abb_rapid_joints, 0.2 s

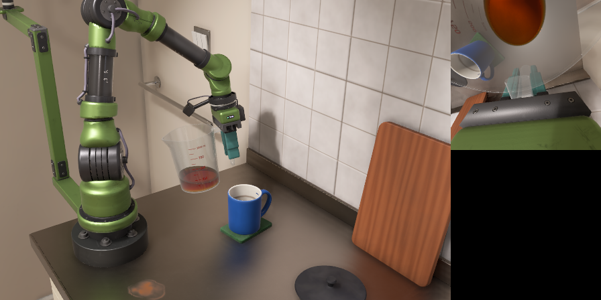R joints -60 14 -58 120 -11 56 5, 349 10 137, 9 -15 -98, 33 94 -11, 22. Camera -340 -934 698, 52 74 -43, 82 -58 0
MoveAbsJ [-60.3,13.8,-58.4,120.0,-11.1,55.8,4.6], vmax, fine, tool0;
g_MoveTo 21.9;

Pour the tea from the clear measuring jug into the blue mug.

MoveAbsJ [-62.2,0.6,-56.6,124.4,-32.8,60.7,26.3], vmax, fine, tool0;
g_MoveTo 0.0;
